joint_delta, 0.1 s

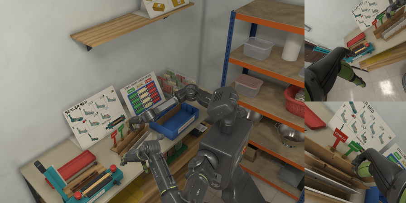R joints 96 11 -113 74 -124 55 -100, 639 -7 117, 13 0 -99, 99 4 13, 0, tips 15 42 124, 24 53 125, 6 54 125, -10 38 59, -21 39 52. L joints 51 113 -17 132 106 -74 33, 309 361 344, 0 0 -100, -100 0 0, 96, tips 15 12 123, 21 -106 124, 4 -106 125, -13 -107 122, -28 -104 102. Torso joints 404. Base. Camera -273 989 1361, 48 -64 -60, -81 -58 -4

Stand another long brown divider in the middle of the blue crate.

R545552511562527523483500t506535479i495480490m499482490r500500500l500500500 L499500502501500500501500 B500500500
